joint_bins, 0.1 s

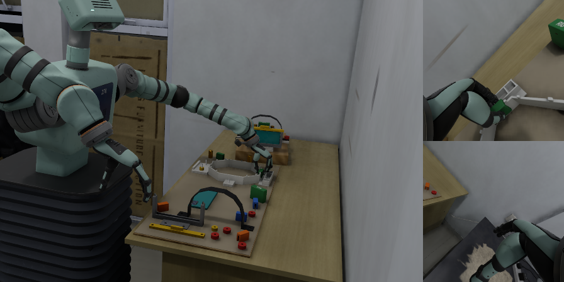R joints 26 140 -33 130 114 -25 35, 391 -401 306, 0 0 -100, 100 0 0, 81, tips 13 -10 103, 18 89 104, 3 90 105. L joints 37 69 -42 68 90 -40 12, 562 500 46, 1 -4 -100, -100 0 -1, 12, tips 13 -24 104, 17 -48 106, 4 -49 105. Torso joints 237. Base. Camera 752 -1147 685, -23 92 -30, 96 26 6

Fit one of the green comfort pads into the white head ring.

128 128 128 128 128 128 128 255 128 128 128 128 128 128 128 128 128 128 128 128 128 128 128 128 34 127 135 130 128 123 130 128 126 129 128 128 128 128
